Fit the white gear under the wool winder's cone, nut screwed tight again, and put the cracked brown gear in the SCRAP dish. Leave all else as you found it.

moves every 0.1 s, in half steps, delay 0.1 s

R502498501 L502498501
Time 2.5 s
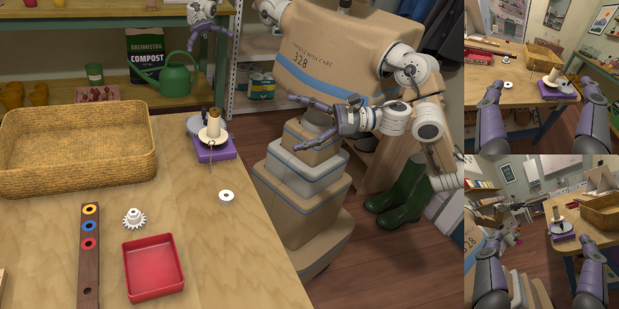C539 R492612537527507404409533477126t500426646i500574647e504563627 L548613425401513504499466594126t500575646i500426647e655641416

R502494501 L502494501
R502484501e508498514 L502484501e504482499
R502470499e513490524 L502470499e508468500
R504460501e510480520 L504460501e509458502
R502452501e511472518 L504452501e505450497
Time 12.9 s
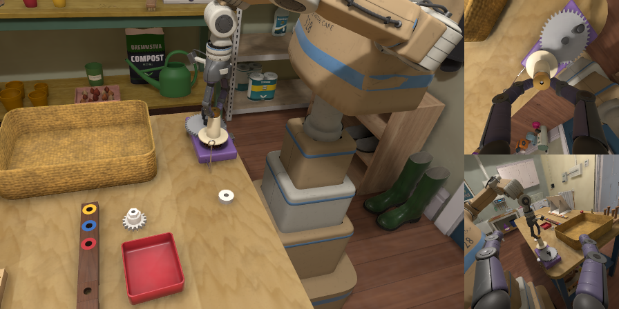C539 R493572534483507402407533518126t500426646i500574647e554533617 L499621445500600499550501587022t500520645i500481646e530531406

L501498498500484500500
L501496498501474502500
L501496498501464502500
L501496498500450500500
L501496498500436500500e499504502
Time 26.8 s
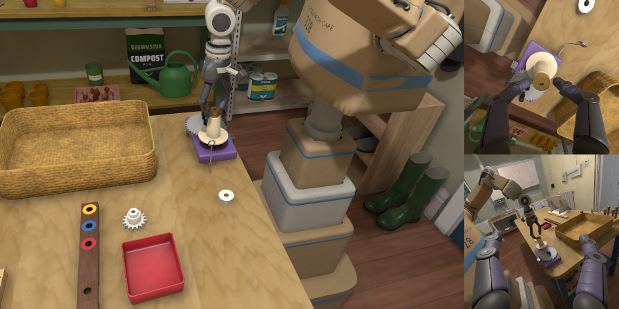C539 R493572534483507402407533518126t500426646i500574647e554533617 L498620445500600499422500437037t500527646i500474647e534521411

L504498499500606500500e499502502
L504498499500604500500e495508497
L501498498500606500500
L501498498500606500500e499502504
L504498499500606500500e498508499
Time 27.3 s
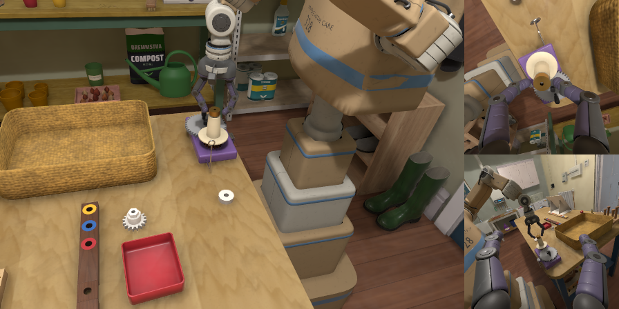C539 R493572534483507402407533518126t500426646i500574647e554533617 L498620446500600499409500541037t500527646i500474647e534521412

L504498499500606500500
L503496497500606500500e499500504
L503498497500606500500
L501500498502606499500e499504502
L502498499500606500500e496508499
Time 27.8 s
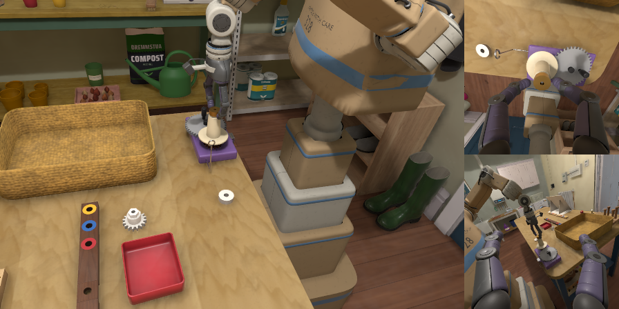C539 R493572534483507402407533518126t500426646i500574647e554533617 L498621445500600500475500597037t500527646i500474647e534521412

L504498499500606500500
L503498497500604500500e499500504
L503498497500594500500e496510499
L502498499500556500500
hold
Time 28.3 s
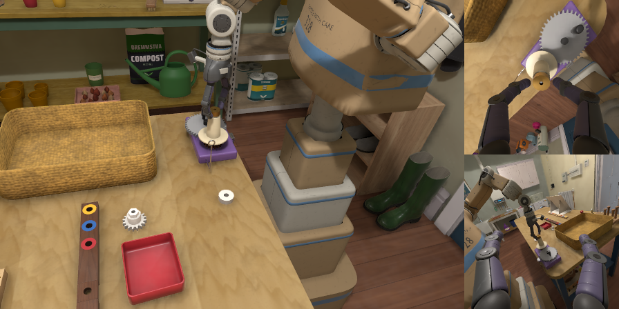C539 R493572534483507402407533518126t500426646i500574647e554533617 L498621445500600499556501583037t500527646i500474647e534522411

L503496497500502500500
L503496497
Lt500495500i500506500
hold
Lt500495500i500506500
Lt500495500i500506500
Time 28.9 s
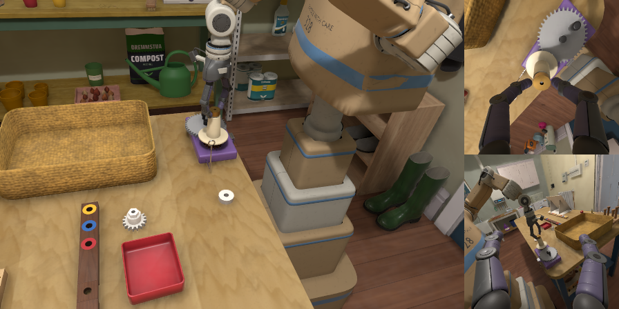C539 R493572534483507402407533518126t500426646i500574647e554533617 L498620445500600499557501582028t500523646i500478647e534521411

Lt500499500i500502499
Lt500495498i500509497
Lt500490496i500516493
Lt500487495i500520492
L504498499500490500500
L504496499500450500500t500487496
L502496499501410502500
L502496499501392502500i500520493
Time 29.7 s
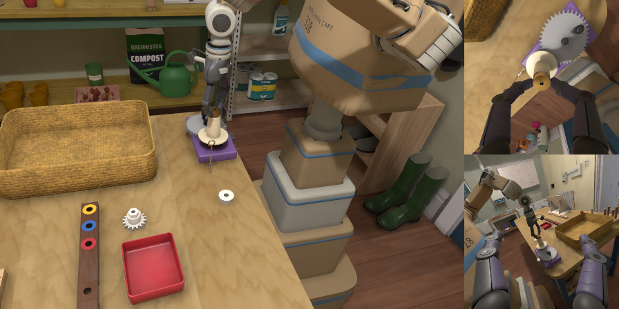C539 R493572534483507402407533518126t500426646i500574647e554533617 L498621445500600499534501594023t500520646i500480646e533523410

L503496497500390500500
L501496498500392500500
L501496498500392500500
L501496498501390502500
L503496497499388502500
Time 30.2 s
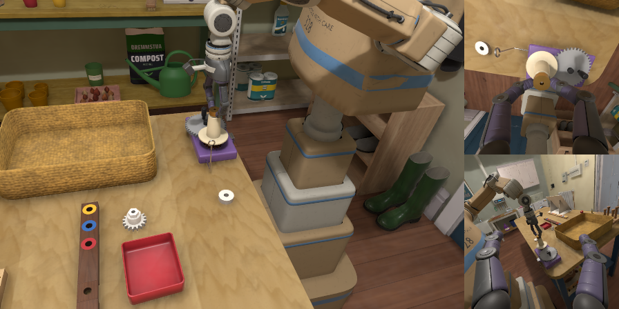C539 R493572534483507402407533518126t500426646i500574647e554533617 L498620446500600500436500577023t500521646i500481647e531530406

L503496497498388501500e494516502
L501496498500388500500e497506505
L503496497500392500500e500498506
L503496497500390500500e500500506
L503496497500390500500e501498504
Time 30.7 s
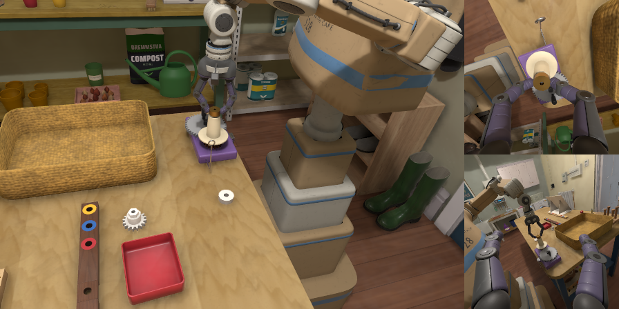C539 R493572534483507402407533518126t500426646i500574647e554533617 L498620446500600500402500483023t500521646i500481647e530532405

L503494497500390500500e501498504
L503494497500390500500e501496504
L503496497500390500500
L505496497500388500500e499502504
L505494497500388500500e502494506
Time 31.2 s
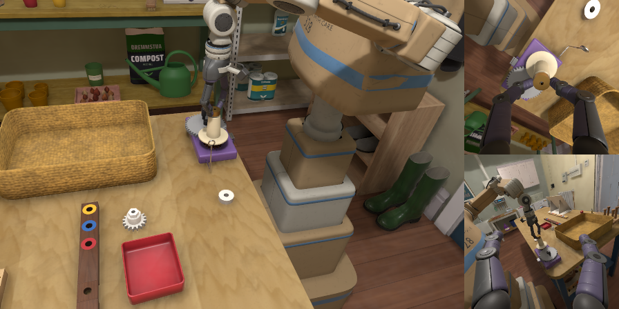C539 R493572534483507402407533518126t500426646i500574647e554533617 L498620446500600500475500403023t500520646i500480647e530532405

L505494497498388501500e500498506
L505494497500392500500e500498506
L506494498500390500500e500500506
L506494498500392500500e500498506
L504494499500392500500e502496506
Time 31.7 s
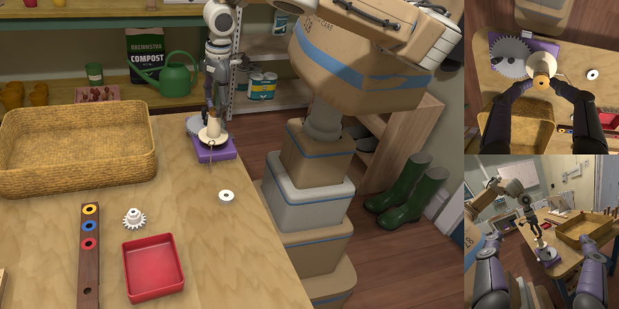C539 R493572534483507402407533518126t500426646i500574647e554533617 L498620445500600500564500423023t500520646i500480647e530532405

L504494499500400500500e500498508
L504494499500442500500
hold
hold
L504498499500500500500
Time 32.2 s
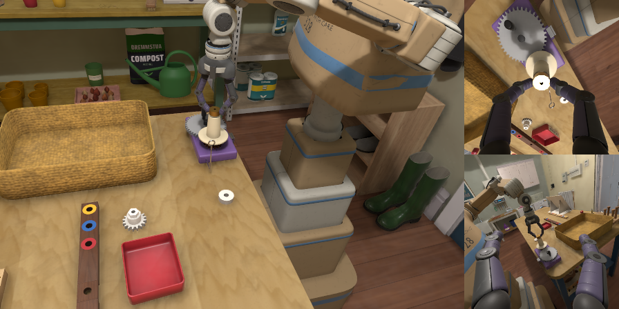C539 R493572534483507402407533518126t500426646i500574647e554533617 L498620445500600500596500471023t500520646i500480647e530532405

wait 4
Lt500493497i500512496
Lt500499500i500501500
Lt500502500i500498500
Lt500504500i500496500
Lt500506500i500494500
Li500495499
Lt500502500i500497500
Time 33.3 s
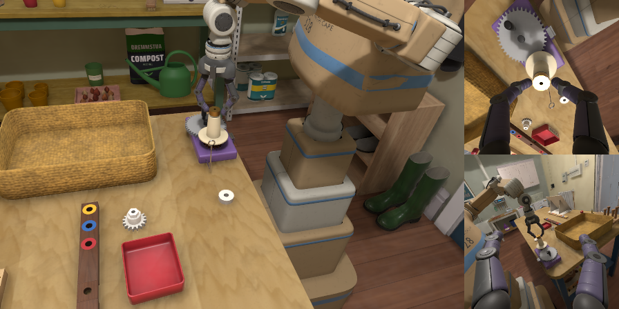C539 R493572534483507402407533518126t500426646i500574647e554533617 L498620445500600500596500471036t500526646i500474647e530532406

hold
L503496497501520502500i500501500
L503494497501562502500
L504496499500594500500
L504498499499606498500e507478517
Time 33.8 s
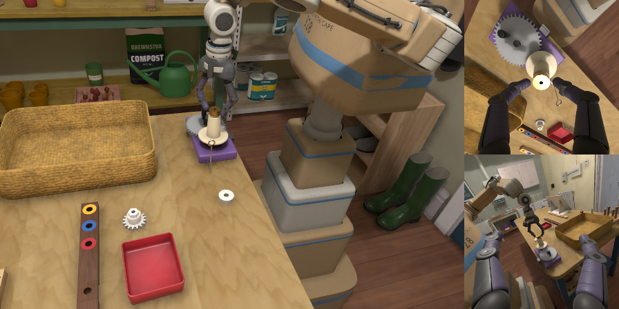C539 R493572534483507402407533518126t500426646i500574647e554533617 L498620445500600500575500434036t500527646i500474647e531530406

L503498497500604500500
L501496498500606500500
L503498497500608500500
L503498497500606500500e509480518
L504498499500604500500
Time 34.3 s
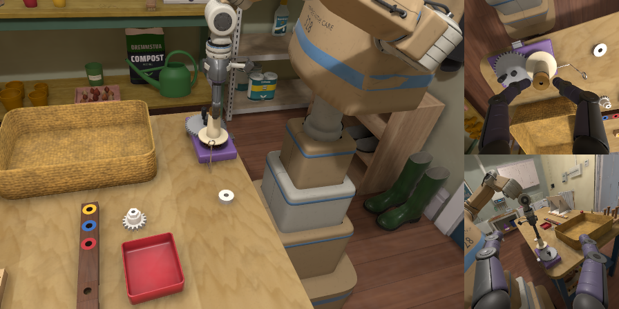C539 R493572534483507402407533518126t500426646i500574647e554533617 L498620445500600499485499401036t500527646i500474647e533524409

L504498499500606500500
L503498497500604500500
L501498498500604500500e502496508
L502498499500606500500e497504503
L502498499500606500500e496506501
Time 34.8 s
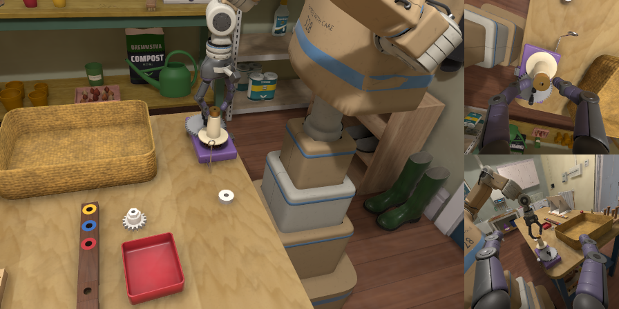C539 R493572534483507402407533518126t500426646i500574647e554533617 L498620445499600499408499461036t500527646i500474647e534521411

L503498497500606500500
L503498497500606500500e499502504
L504498499500606500500e496508499
L504498499500606500500
L501498498500606500500e500500506
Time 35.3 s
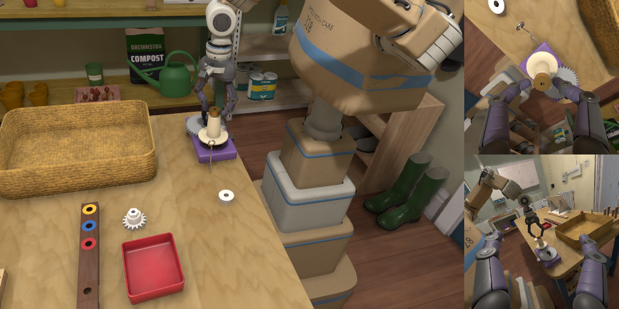C539 R493572534483507402407533518126t500426646i500574647e554533617 L498620445499600499424500565036t500527646i500474647e535520411

L501498498500604500500e497506503
L504498499500604500500e499504502
L503498497500606500500e499502504
L503498497500608500500e499504502
L504498499500608500500e499504502
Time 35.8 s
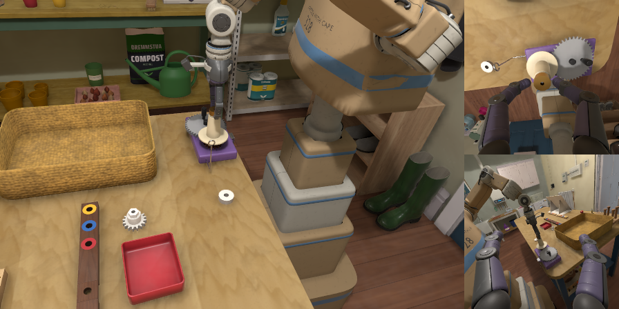C539 R493572534483507402407533518126t500426646i500574647e554533617 L498620445500600500505500600036t500527646i500474647e534521411

L504498499500604500500e499502504
L501496498500606500500e497502505
L501498498500588500500
L504498499500542500500
L504498499500512500500
